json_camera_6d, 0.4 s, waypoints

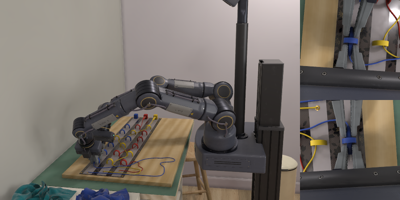R -241 263 1575, -14 97 -21, -97 -9 20, 10. L -251 275 1532, 13 72 68, 97 3 -22, 10. Base. Camera 1478, -3 -97 -25
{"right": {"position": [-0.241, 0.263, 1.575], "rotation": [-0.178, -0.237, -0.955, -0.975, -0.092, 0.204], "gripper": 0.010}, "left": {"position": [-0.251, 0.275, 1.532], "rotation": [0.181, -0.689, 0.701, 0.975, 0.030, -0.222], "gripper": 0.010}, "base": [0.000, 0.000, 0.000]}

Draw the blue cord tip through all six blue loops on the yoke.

{"right": {"position": [-0.241, 0.263, 1.575], "rotation": [-0.178, -0.238, -0.955, -0.974, -0.093, 0.205], "gripper": 0.001}, "left": {"position": [-0.251, 0.275, 1.532], "rotation": [0.181, -0.689, 0.701, 0.974, 0.030, -0.222], "gripper": 0.041}, "base": [0.000, 0.000, 0.000]}
